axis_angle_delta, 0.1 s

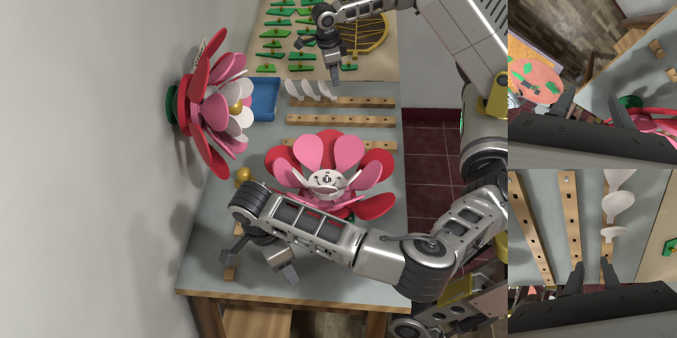R 455 -339 134, -14 -4 -99, 34 -94 -1, 30. L 415 407 213, -19 -14 -97, 61 -79 0, 60. Base. Camera 209 1012 1086, 27 -67 -69, -95 -28 -10

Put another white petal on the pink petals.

right position: 0.8 -4.0 -3.0; rotation: -0.02 0.04 -1.00 11.0
left position: 0.0 0.0 0.0
base: 0.0 0.0 0.0
